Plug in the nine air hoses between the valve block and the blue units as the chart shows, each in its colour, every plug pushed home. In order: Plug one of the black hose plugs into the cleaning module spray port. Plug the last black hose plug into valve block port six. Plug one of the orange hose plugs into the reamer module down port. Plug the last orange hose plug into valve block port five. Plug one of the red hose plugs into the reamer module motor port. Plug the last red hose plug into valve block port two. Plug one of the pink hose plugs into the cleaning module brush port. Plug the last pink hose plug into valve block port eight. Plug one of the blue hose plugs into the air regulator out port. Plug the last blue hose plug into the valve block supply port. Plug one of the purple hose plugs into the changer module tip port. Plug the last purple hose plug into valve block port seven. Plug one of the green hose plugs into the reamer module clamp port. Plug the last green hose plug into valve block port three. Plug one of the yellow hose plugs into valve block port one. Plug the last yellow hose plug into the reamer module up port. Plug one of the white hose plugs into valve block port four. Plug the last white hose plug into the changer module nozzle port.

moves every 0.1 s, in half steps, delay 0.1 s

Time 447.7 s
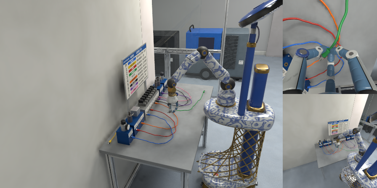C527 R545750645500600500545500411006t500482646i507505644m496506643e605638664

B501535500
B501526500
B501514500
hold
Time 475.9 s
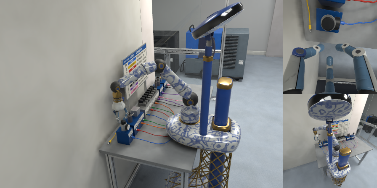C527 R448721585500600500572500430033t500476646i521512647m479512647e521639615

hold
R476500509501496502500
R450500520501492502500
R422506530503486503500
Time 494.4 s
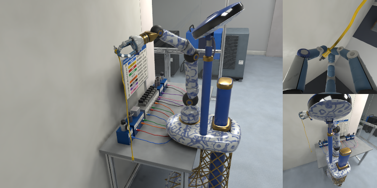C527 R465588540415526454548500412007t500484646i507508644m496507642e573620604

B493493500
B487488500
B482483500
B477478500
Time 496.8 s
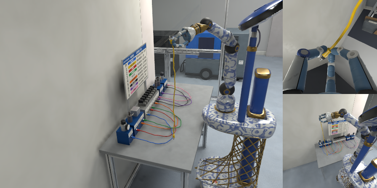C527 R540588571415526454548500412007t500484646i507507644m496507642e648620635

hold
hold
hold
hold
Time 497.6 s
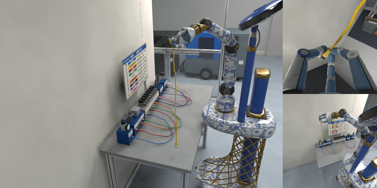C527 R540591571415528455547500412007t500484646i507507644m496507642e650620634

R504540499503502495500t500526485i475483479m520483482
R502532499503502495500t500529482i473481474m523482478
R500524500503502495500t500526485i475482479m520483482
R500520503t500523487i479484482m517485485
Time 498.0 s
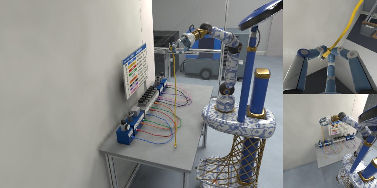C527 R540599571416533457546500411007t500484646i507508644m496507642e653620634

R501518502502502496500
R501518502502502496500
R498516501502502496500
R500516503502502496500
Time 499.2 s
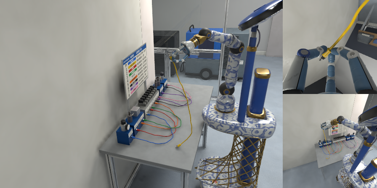C527 R540617576419547465539500408007t500484646i507508644m496507642e656621633

R490580567513520466500t500527483i474482476m521483480
R491580572512520464500t500530480i471480472m524481476
R491578572511520463500t500531479i470479470m525480474
R490578570509520464500
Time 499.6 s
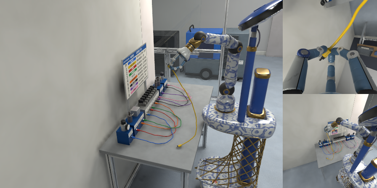C527 R538635590429568481526500403007t500484646i507507644m496507642e651620634

R488578571509520464500i470479471
R490578570507520464500
R488578571505520462500
R488580571504520463500
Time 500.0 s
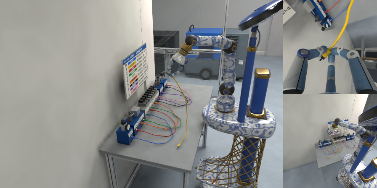C527 R537652606448585493512500401007t500484646i507507644m496507642e641621639

R488580571504520463500
R488580571501520463500
R485586574499520464500
R486592571499516470500t500529482i472481474m523481478
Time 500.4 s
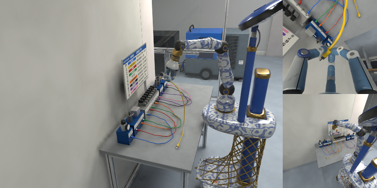C527 R535670621472596500497499400007t500484646i507507644m496507642e627623645

R487596570501514476500t500523487i478484482m518485485e452518536
R486600565500510484500t500524486i477483481m518484484
R484604562500506490500t500527483i474482476m521482480
R484604557501504494500t500530481i471480472m524481476
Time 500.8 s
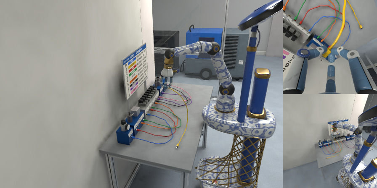C527 R532691636487599501488500401007t500484646i507508644m496507642e618627652

R484604557500504497500t500531479i470479470m526480474
R484604557500504497500
R484604557500504497500
R481604556500504497500
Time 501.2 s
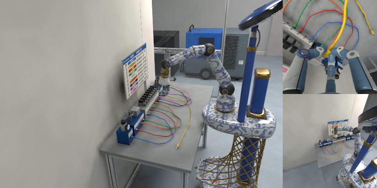C527 R528714648491600502485500401007t500485646i507507644m496508642e610632659

R483604558500504497500
R483604558500504497500
R483604555500504497500
R479604553500504497500
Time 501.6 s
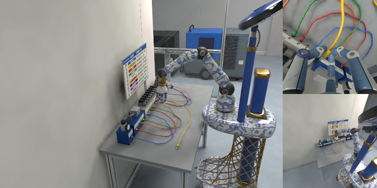C527 R525736660495600502482501402007t500485646i507507644m496508642e600641666

R472606554500504497500
R464600548
R456592538
R459570526
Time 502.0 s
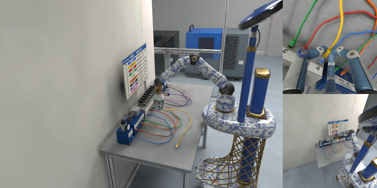C527 R518758671498600501480501402007t500485646i507507644m496508642e588656672

R465548518
R479522509
R491506502
Rt500529482i472480474m523481478
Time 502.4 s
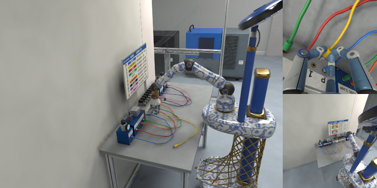C527 R513767675497600502480501402007t500485646i507508644m496508642e584663673

Rt500523487i478484482m518485485
R497498500500502500500i479484482m517485485
R484498508499504498500
R469498515499504498500t500523487
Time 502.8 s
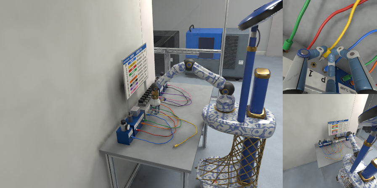C527 R512767674497600502479501402007t500484646i507508644m496508642e583664673

R470500514
R479500509500502500500
R487498506
R491500505500500503500
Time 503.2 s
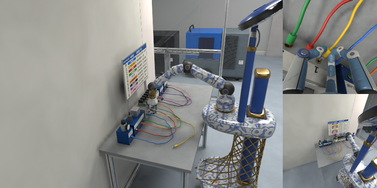C527 R507767677498600501477500403007t500484646i507508644m496508642e581669673

R493500504502500509500
R496500501506500513500
R496500501506500511500t500526485i475482479m520483482
Rt500529482i472481474m523482478
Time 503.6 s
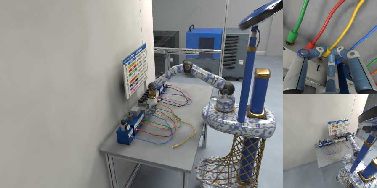C527 R505767678491600503478501403007t500484646i507507644m496507642e582666673

Rt500531479i470479470m525480474
hold
R498498501500500503500
R499496498504502512500
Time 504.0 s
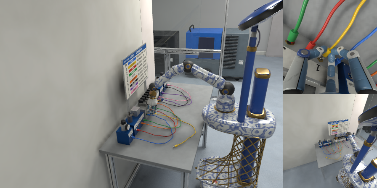C527 R505768678491599504477502403007t500484646i507507644m496508642e582666673

R499494498509502524500
R502492499511502530500
R502494499511500530500
R500496500511500527500
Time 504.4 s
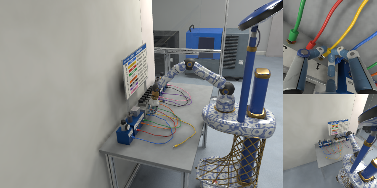C527 R505767678475596510476504403007t500484646i507507644m497508642e586657669

R498496501509500524500
R494494502502500506500
R488492507496500488500
R482494510496502488500
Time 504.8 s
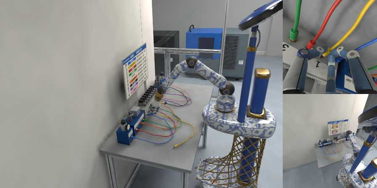C527 R505767677467593514475505403007t500484646i507507643m497508642e586656667

R481496508
R479496506
R476496509
R478496508500498503500
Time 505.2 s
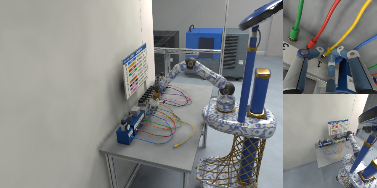C527 R503767678471595512475505403007t500484646i507507644m497508642e585658669

hold
R493496501
R499496498
R503498497
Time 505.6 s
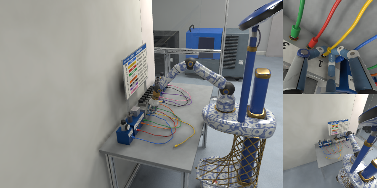C527 R503767679471595512475504403007t500484646i507507644m498508642e585658669

R506498498
hold
hold
R502498499
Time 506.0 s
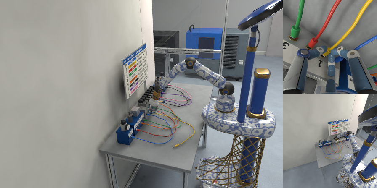C527 R503767679470595512475504403006t500484646i507507644m497508642e586657669

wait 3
Ri470480472m525481474
Rt500526484i476483479m520484481
R503498497t500511494i492492494m505493495
Rt500498500i507501502m490502503
Rt500496500i511503503m487504504
R504498499t500496500i513504503m488503504
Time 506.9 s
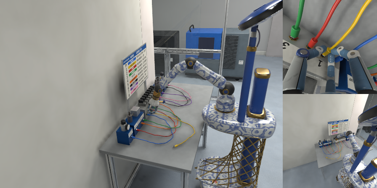C527 R503767678470595512475504403014t500481646i510508645m491509644e586657669

Ri512504503m490502503
Ri506502501m492501501
Rt500501500i500501500m494500501
Rt500501500i498499499m494500501
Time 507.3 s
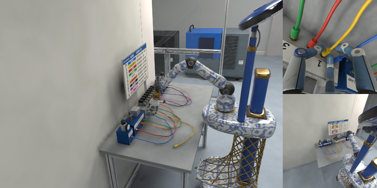C527 R504767678470595512476505403026t500479646i520511647m483511646e586657669

hold
Ri498499500
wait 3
Rm495499501
hold
hold
R509480495499498496500t500496500i503502500m492501500
R523460487498494494500m491502500
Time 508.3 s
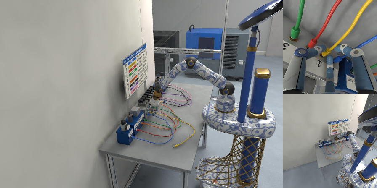C527 R504766678470595512476505403026t500480646i518510647m481510647e587656669

R540446467497488490500i503502500m495502499
R548444445494482487500m502501499
R546452424495478484500
R540466413496478483500m504500500
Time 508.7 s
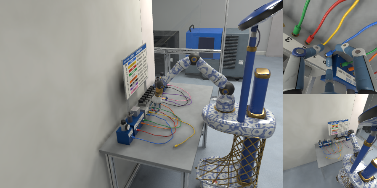C527 R512755669476597507486504401034t500476646i521512647m476512646e594647668

R534480403496476483500
R530488398496476483500
R529492396496476483500
R527494398499478483500
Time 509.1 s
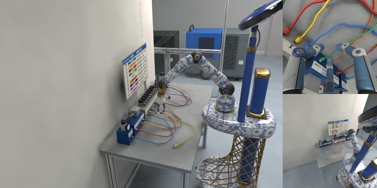C527 R520751649486599502503502400033t500476646i521512647m479512646e594645662

R525494404499478483500
R522494413499480486500
R518496431498484488500
R515498452501490492500
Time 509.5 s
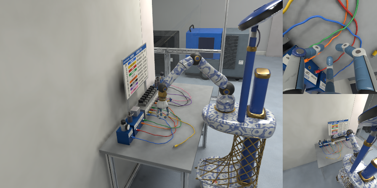C527 R525750629497600500519501402033t500476646i521512647m479512646e591646655

R507498474
R501498492499498498500
R500500500
hold
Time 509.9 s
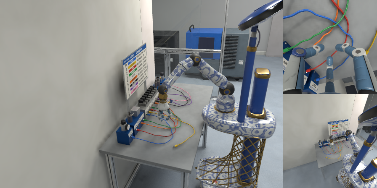C527 R526750624500600500522500402033t500476646i521512647m479512646e590647654

hold
hold
B500503500
B500512500
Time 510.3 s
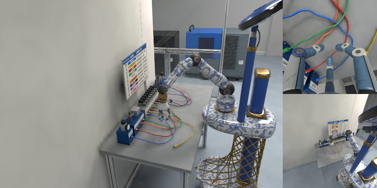C527 R526750624500600500522500402033t500476646i521512647m479512646e590647654

B500524500
B500533500
B500536500
B500534500
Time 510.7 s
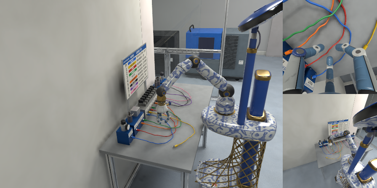C527 R522750612500600500522500402033t500476646i521512647m479512646e585647642

B500526500
B500516500
hold
hold
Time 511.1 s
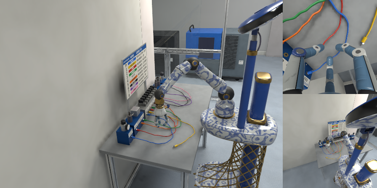C527 R519750605500600500522500402033t500476646i521512647m479512646e582647635

hold
hold
R516504482500496500500
R534508462500492500500
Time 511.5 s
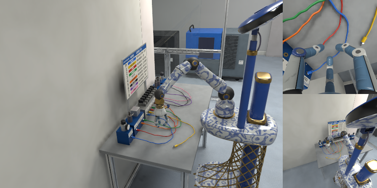C527 R520751604500600500523500403033t500476646i521512647m479512646e583646635

R550512438500484500500
R560518425500478500500
R566524420500474500500
R566528420500474500500
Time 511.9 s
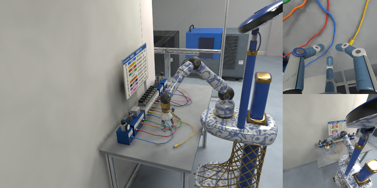C527 R532755590500600500537500407033t500476646i521512647m479512646e584644629

R561538427499476498500
R552546440499478498500
R532546463500482500500
R515540483500486500500
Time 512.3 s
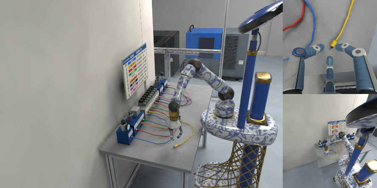C527 R542764577500600501551500414033t500476646i521512647m479512646e582646621

R503524495
hold
hold
hold
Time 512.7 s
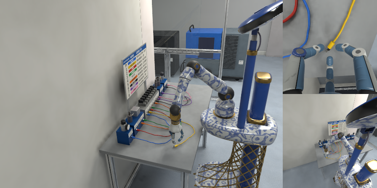C527 R543767576500600500554500416033t500476646i521512647m479512646e580647620

R505524496500498500500
R510546490500496500500
R510548490
R505536496
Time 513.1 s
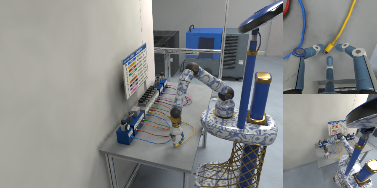C527 R544774575500600501555500417033t500476646i521512647m479512646e577651618

R502524499
R498516501
hold
hold
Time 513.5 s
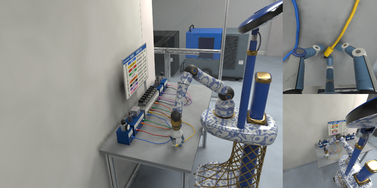C527 R544778575500600500555500417033t500476646i521513647m479512646e576653616

Rt500502500i498498500m502499500
Rt500504500i496497500m504498500
Rt500504500
Rt500504500i496497500m504498500
Rt500504500i496498500m504498500
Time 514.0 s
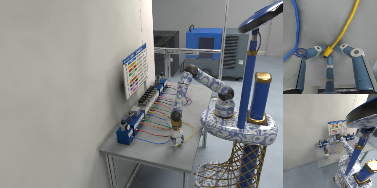C527 R544778575500600500555500417024t500480646i517510647m482510646e576653616

Rt500504500i496498500m504498500
Rt500502500i496498500m504497500
Rt500499500i495497500m499500500
Ri495497500
Ri495497500
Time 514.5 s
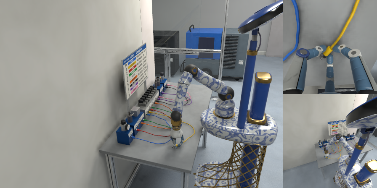C527 R544778575500600500555500417019t500481647i513508647m484510647e576653617

Ri494497500
Ri497498500
Rt500513494i485491490m515491492
Rt500525487i473484477m529483480
